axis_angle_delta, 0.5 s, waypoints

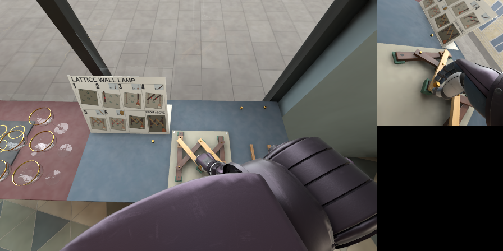R 222 -136 60, 0 0 -100, 98 20 0, 17, tips 13 25 105, 20 54 105, 5 54 105, -8 34 56, -18 33 50. Base. Head -22 63. Camera 108 -27 748, 42 -17 -89, -38 -92 0

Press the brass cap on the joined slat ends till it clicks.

position: 0.0 0.0 0.0; rotation: -0.10 0.08 -0.99 0.5; gripper: 0.0; thumb: 0.1 1.0 -0.2; index: 0.0 -0.4 0.0; middle: 0.0 -0.5 -0.1; ring: 0.0 0.0 -0.1; little: 0.0 0.0 -0.1
base: 0.0 0.0 0.0
